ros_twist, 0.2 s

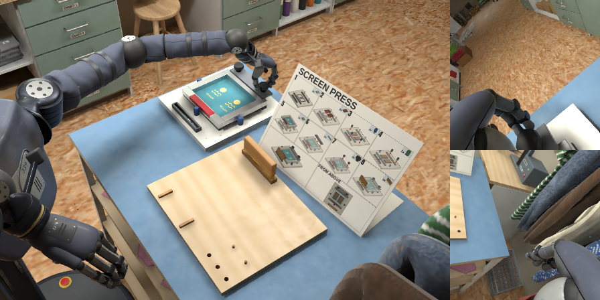R 362 -201 1199, 0 0 -100, 100 0 0, 96, tips 15 -12 123, 21 106 124, 4 106 125, -13 107 122, -28 104 102. L 602 660 948, 0 0 -100, -78 -63 0, 28, tips 16 -25 124, 24 -68 125, 6 -68 125, -10 -40 64, -21 -39 58. Base. Camera 659 -585 1933, -10 68 -72, 99 15 0

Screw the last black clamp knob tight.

right_twist: {linear: {x: 0.000, y: 0.000, z: 0.000}, angular: {x: 0.00, y: 0.00, z: 0.00}}
right_gripper: {position: 0.096}
right_thumb: {thumb_x: 0.000, thumb_y: 0.000, thumb_z: 0.000}
right_index: {index_x: 0.000, index_y: 0.000, index_z: 0.000}
right_middle: {middle_x: 0.000, middle_y: 0.000, middle_z: 0.000}
right_ring: {ring_x: 0.000, ring_y: 0.000, ring_z: 0.000}
right_little: {little_x: 0.000, little_y: 0.000, little_z: 0.000}
left_twist: {linear: {x: 0.002, y: -0.002, z: 0.001}, angular: {x: 0.00, y: 0.02, z: -1.46}}
left_gripper: {position: 0.013}
left_thumb: {thumb_x: 0.000, thumb_y: 0.000, thumb_z: 0.000}
left_index: {index_x: 0.000, index_y: 0.000, index_z: 0.000}
left_middle: {middle_x: 0.000, middle_y: 0.000, middle_z: 0.000}
left_ring: {ring_x: 0.000, ring_y: 0.000, ring_z: -0.012}
left_little: {little_x: 0.004, little_y: -0.005, little_z: -0.007}
cmd_vel: {linear: {x: 0.000, y: 0.000}, angular: {z: 0.00}}
